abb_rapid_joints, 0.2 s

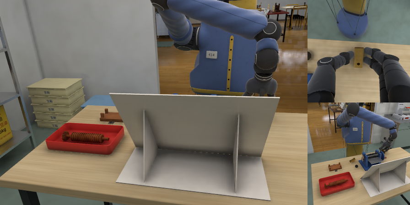R joints 119 -6 -110 95 -65 51 90, 532 239 34, -41 -9 -91, -21 98 0, 25, tips 0 -24 176, 15 23 179, -15 24 178. Torso joints 448. Camera 1589 312 492, -82 -43 -38, -44 89 -7
MoveAbsJ [118.5,-5.7,-109.8,95.5,-65.1,51.0,89.7], vmax, fine, tool0;
g_MoveTo 24.9;
Set_thumb [0.0,-23.9,176.4];
Set_index [15.2,23.1,178.5];
Set_middle [-15.2,23.9,178.3];
Set_torso [448.4];

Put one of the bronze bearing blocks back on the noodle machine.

g_MoveTo 6.1;
Set_thumb [0.0,-5.6,169.2];
Set_index [15.2,7.8,173.3];
Set_middle [-15.2,9.4,173.0];
